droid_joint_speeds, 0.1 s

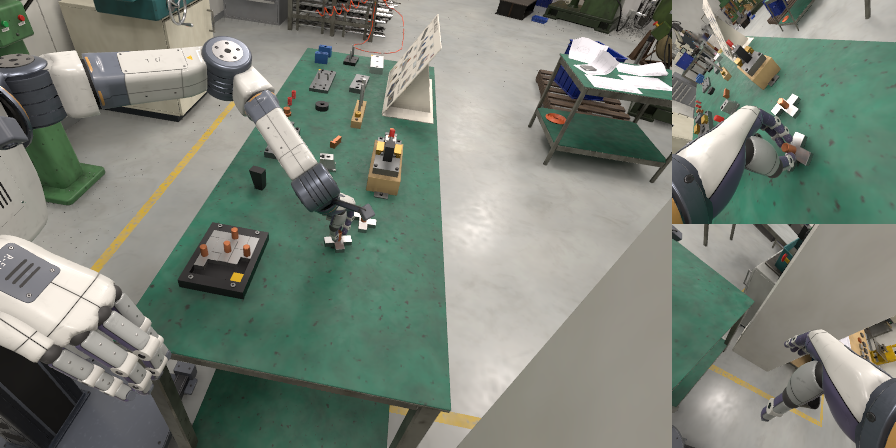R joints 107 51 -73 131 -99 99 -102, 432 -157 315, 0 0 -100, 100 0 0, 96, tips 15 -12 123, 21 106 124, 4 106 125, -13 107 122, -28 104 102. L joints 91 43 -112 86 59 -87 122, 611 347 36, 0 0 -100, -31 -95 0, 15, tips 15 -31 124, 23 -62 125, 6 -62 125, -10 -40 66, -21 -39 59. Torso joints 667. Camera 659 -319 677, -6 73 -68, 98 17 9

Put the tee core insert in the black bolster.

[0.00, 0.00, 0.00, 0.00, 0.00, 0.00, 0.00, 0.00, 0.000, 0.000, 0.000, 0.000, 0.000, 0.000, 0.000, 0.000, 0.000, 0.000, 0.000, 0.000, 0.000, 0.000, 0.000, -0.01, 0.01, 0.00, 0.01, -0.01, 0.01, 0.01, 0.90, 0.001, -0.013, 0.000, 0.000, 0.023, 0.000, 0.000, 0.022, 0.001, 0.000, 0.000, 0.000, 0.000, 0.000, 0.000, 0.000]
